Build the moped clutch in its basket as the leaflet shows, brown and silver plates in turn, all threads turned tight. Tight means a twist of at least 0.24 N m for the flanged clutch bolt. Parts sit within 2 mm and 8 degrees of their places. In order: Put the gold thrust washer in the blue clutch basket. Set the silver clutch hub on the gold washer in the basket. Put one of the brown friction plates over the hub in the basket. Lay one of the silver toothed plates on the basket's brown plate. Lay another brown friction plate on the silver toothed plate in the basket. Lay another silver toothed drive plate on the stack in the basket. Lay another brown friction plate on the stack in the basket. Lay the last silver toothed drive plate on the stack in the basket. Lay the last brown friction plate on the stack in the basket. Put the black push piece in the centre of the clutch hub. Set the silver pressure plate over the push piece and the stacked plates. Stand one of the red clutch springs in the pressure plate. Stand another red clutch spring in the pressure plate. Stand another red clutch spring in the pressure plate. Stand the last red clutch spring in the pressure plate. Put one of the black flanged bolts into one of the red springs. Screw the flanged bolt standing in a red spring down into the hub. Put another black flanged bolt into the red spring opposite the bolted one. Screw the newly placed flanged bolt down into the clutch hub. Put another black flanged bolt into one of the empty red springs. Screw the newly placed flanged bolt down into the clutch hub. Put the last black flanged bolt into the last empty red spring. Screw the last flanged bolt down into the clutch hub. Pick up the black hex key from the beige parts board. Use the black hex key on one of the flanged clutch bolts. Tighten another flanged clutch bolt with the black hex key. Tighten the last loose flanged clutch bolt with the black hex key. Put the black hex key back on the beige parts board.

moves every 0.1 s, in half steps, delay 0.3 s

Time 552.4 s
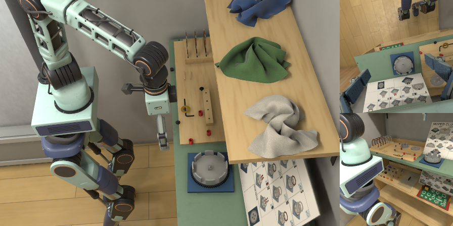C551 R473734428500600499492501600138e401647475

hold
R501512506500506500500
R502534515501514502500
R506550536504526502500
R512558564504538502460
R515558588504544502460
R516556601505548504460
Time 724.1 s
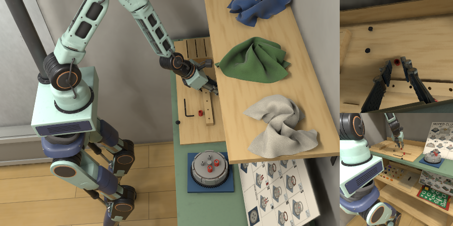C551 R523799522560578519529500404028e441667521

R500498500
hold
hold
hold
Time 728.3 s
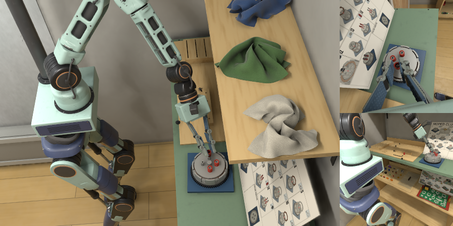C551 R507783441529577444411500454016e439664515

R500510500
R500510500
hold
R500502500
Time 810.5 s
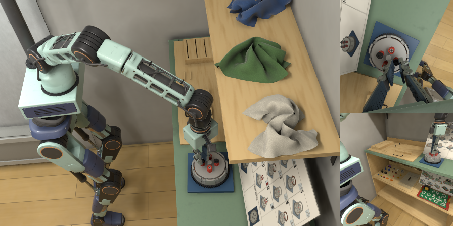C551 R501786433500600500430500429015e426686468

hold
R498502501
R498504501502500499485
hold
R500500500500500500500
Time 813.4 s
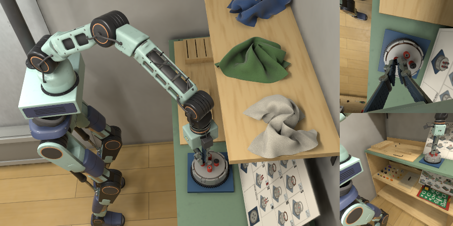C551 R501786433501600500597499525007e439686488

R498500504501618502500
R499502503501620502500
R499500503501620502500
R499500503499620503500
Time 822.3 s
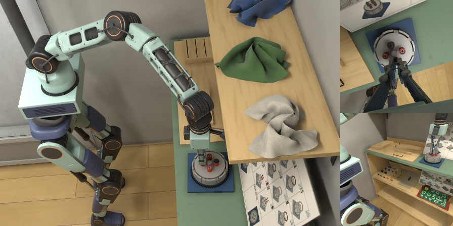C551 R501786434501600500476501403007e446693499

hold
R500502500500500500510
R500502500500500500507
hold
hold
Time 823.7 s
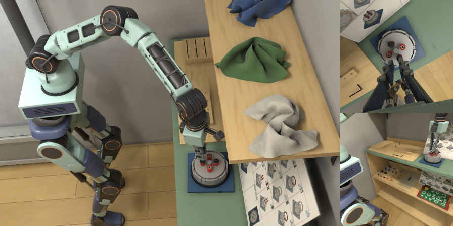C551 R500779439514598511474514404015e438681498

R517498614512472443500e453462489
R525508619506472449500e476482496
R530514618501474457500
R534520618497472464500
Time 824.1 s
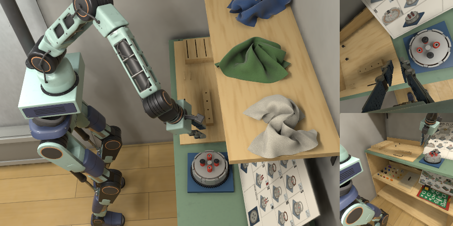C551 R502775460550581530504533406021e424666496

R536522614492472472500
R539524615488470481500
R539526615485470488500
R541524614481468493500
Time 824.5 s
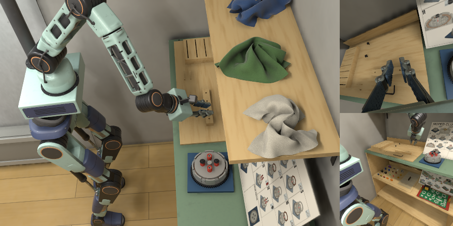C551 R509779485565564541532526409021e425667498

R541526614480464498500
R542524615479460504500e534528559
R542524615478456507500e539536565
R539522610480454506500e539542563
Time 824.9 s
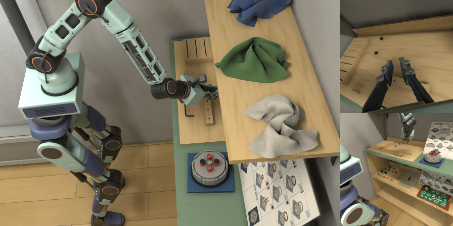C551 R519784510559565548555512417021e431671506

R534522599482454504500
R525520574488464500500
R516518549492474495500
R508510521497486495500
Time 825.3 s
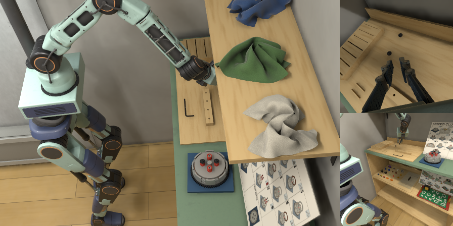C551 R528789534538575554579504439021e440680519

hold
hold
hold
hold
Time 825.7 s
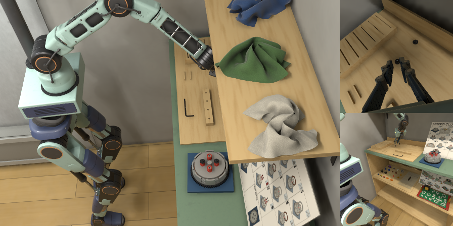C551 R532792543530578555588500453021e443684522

R505518511
R511534521
R512538526
R510530520
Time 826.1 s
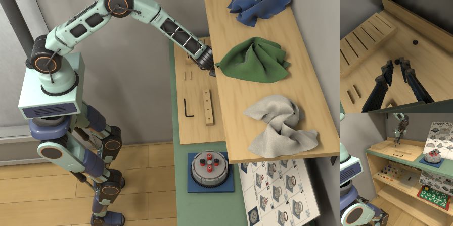C551 R532792543530578555588499453021e444685522

R505516511500500500500
R502506503
hold
hold
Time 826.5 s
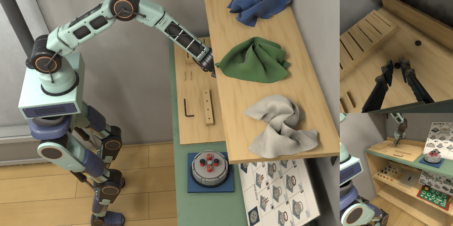C551 R534800548530578556588500453021e447690523

hold
R500500500500500500479
hold
hold
hold
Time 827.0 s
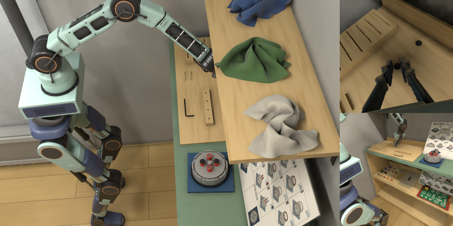C551 R534800548530578556588500453021e447690523

hold
hold
hold
hold
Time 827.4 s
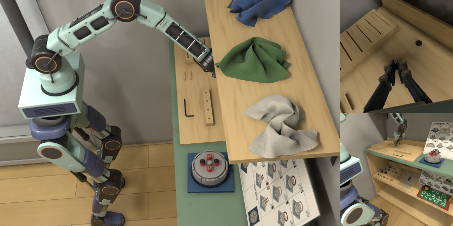C551 R534800548530578556588500453008e447690523

R497486495493492493500
R491472486483480485500
R478468469467464474500
R467474448453450463500
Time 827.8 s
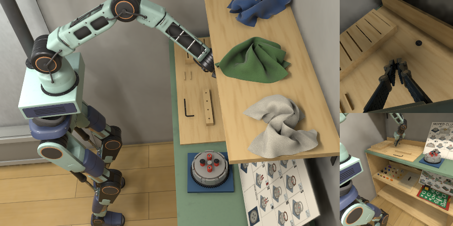C551 R534799548530578555589497455007e446689523

R461478430444440460500
R458482418437434459500
R461486411435430465500
R464486409434430470500
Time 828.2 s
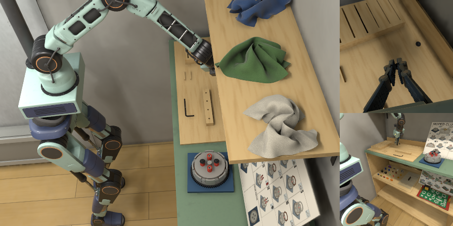C551 R528793538534586539594465494007e437677525

R468488404432430479500
R472488402430428483500
R477488399431426489500
R479486395431426496500
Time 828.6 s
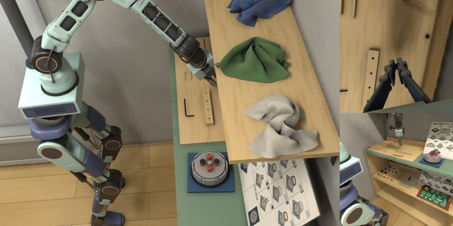C551 R519790518540590514570460559007e428667524

R481486391429426504500
R486484391430426509500
R489482389432426516500
R490480383432426524500
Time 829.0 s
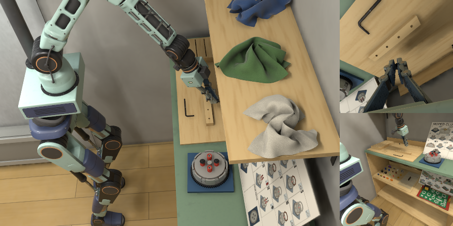C551 R514786496542590490522501597007e424663523

R492480382435426532500
R495478383437426539500e521518503
R495478380442428546500e525522491
R497478382445430551500
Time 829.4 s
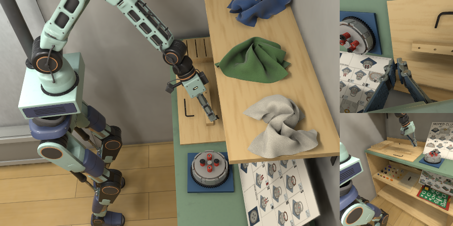C551 R511782471538587469464545581007e425664523

R495480383450430555500
R495486387455432559500
R494500404461438558500
R494512426466446552500
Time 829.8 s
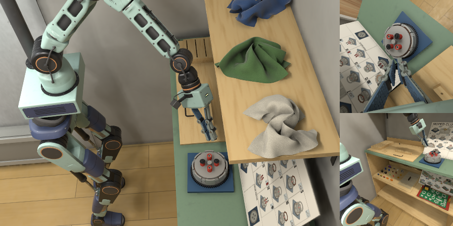C551 R509777445526584452414542527007e430668517

R496522455475460539500
R498528478483474525500
R499520494491488513500
R500506500
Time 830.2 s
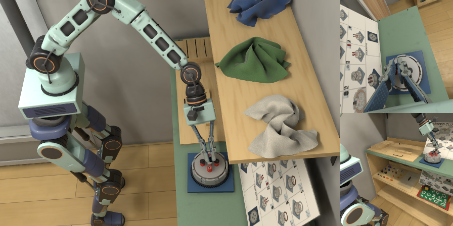C551 R507779429515579440402506483007e436675511

R500500500500500500500
hold
hold
R498500501
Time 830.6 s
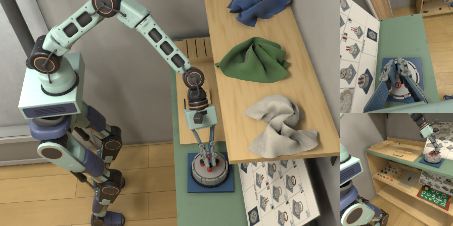C551 R507782428514577438403500477007e438677512

R498502504
R498506504
R498510501
R500510500
R500508500
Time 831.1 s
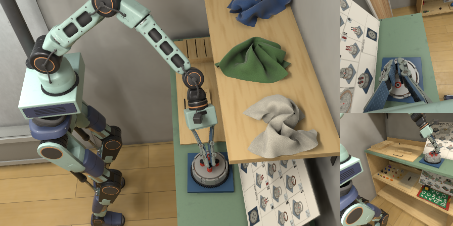C551 R507782429514577438403500478007e438677512

R500508500
R499508498
hold
hold
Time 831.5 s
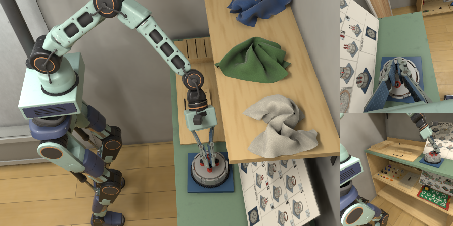C551 R507784429514577438403500478007e438678512

hold
hold
R500502500500500500510
R500502500500500500507
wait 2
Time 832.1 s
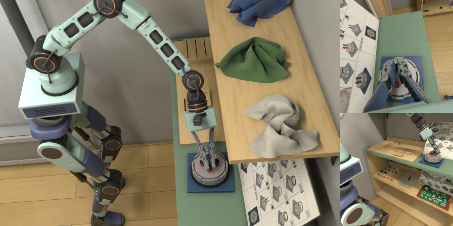C551 R507785428515577438403500478007e439678512

hold
hold
R500490500509490504500
R500482500520478506500
R498480497530470507500
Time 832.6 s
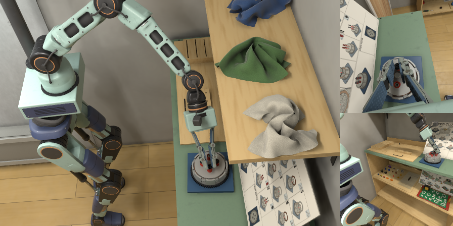C551 R507785428515577438403500478015e439678512

R502488499538462507500
R503494498543456516500
R503496498544454524500
R503502498540458527500
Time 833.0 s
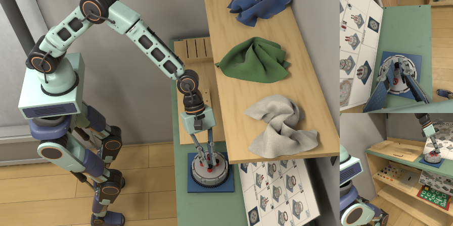C551 R507782429521589459409502458015e428671493

R502508499532466525500
R500506500520480516500
hold
R498500501
